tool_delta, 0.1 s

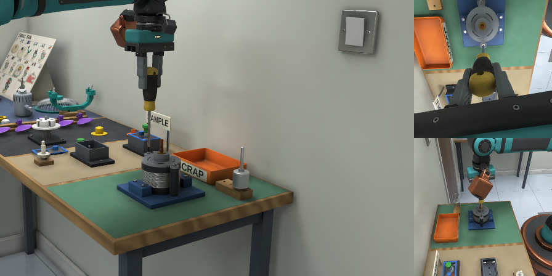R -125 189 1214, 0 100 0, -66 0 -75, 32. Camera 442, 1 25 97, 100 -4 0

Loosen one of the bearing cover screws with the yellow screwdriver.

R500500501500500428491
